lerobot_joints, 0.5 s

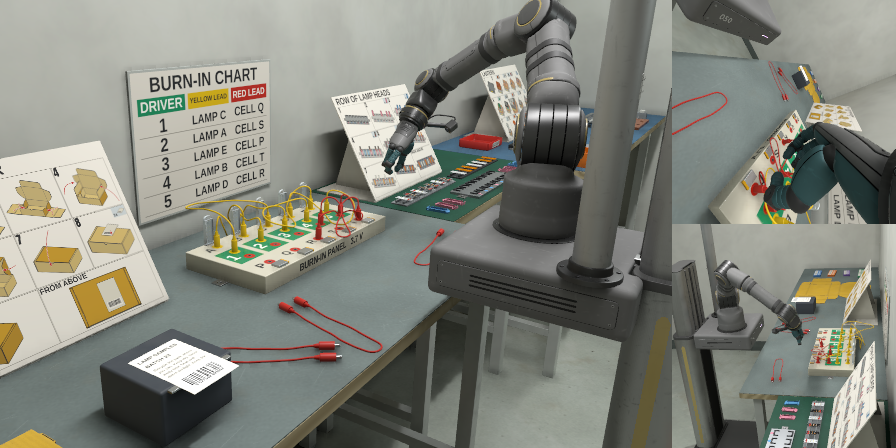R joints 73 45 45 93 10 67 -136, 433 -171 148, 26 4 -97, -5 100 3, 12, tips 14 22 90, 14 57 91, 5 37 63. Torso joints 582. Base. Camera -213 1069 499, 51 -80 -32, -84 -54 2
{"j1.pos": 73.0, "j2.pos": 44.7, "j3.pos": 44.9, "j4.pos": 92.8, "j5.pos": 9.5, "j6.pos": 67.0, "j7.pos": -136.3, "grip.pos": 14, "thumb_x.pos": 14.2, "thumb_y.pos": 22.4, "thumb_z.pos": 90.3, "index_x.pos": 14.3, "index_y.pos": 56.7, "index_z.pos": 91.4, "middle_x.pos": 5.4, "middle_y.pos": 36.7, "middle_z.pos": 62.6, "t1.pos": 582.0, "forward.pos": 0.0, "left.pos": 0.0, "turn_left.pos": 0.0}

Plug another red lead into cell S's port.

{"j1.pos": 60.2, "j2.pos": 51.7, "j3.pos": 39.7, "j4.pos": 76.5, "j5.pos": -4.6, "j6.pos": 89.7, "j7.pos": -137.5, "grip.pos": 15, "thumb_x.pos": 14.2, "thumb_y.pos": 21.9, "thumb_z.pos": 90.8, "index_x.pos": 14.0, "index_y.pos": 56.9, "index_z.pos": 91.4, "middle_x.pos": 5.4, "middle_y.pos": 36.3, "middle_z.pos": 62.1, "t1.pos": 582.1, "forward.pos": 0.2, "left.pos": 0.0, "turn_left.pos": 0.0}
